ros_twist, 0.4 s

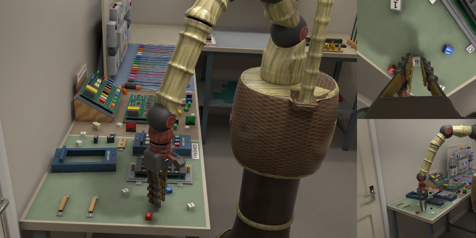R 421 472 33, 0 0 -100, -58 -81 0, 17. Base. Camera 284 1449 797, 8 -89 -44, -99 -11 5

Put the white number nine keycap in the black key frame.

twist: {linear: {x: 0.004, y: -0.065, z: 0.125}, angular: {x: 0.00, y: 0.00, z: 0.23}}
gripper: {position: 0.008}
cmd_vel: {linear: {x: 0.000, y: 0.000}, angular: {z: 0.000}}
